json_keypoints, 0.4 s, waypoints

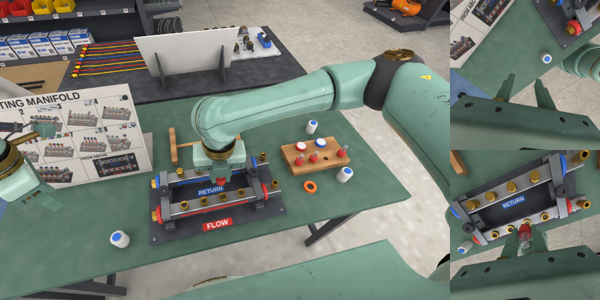R 367 -66 169, 1 -1 -100, -14 -99 1, 26. L 372 305 221, 0 0 -100, -82 -58 0, 41. Base. Camera 106 -17 630, 59 -14 -79, -23 -97 0
{"right": {"points": [366.4, -64.4, 288.5, 370.3, -43.3, 168.3, 364.0, -88.4, 168.8]}, "left": {"points": [372.3, 304.4, 341.1, 347.2, 286.9, 221.0, 397.2, 322.4, 221.1]}, "base": [0.0, 0.0, 0.000]}

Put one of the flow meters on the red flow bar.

{"right": {"points": [351.8, 21.9, 290.0, 350.1, 38.8, 169.8, 355.9, 3.3, 170.1]}, "left": {"points": [372.2, 304.3, 341.1, 347.1, 286.7, 221.1, 397.1, 322.3, 221.1]}, "base": [-0.2, 0.1, 0.000]}
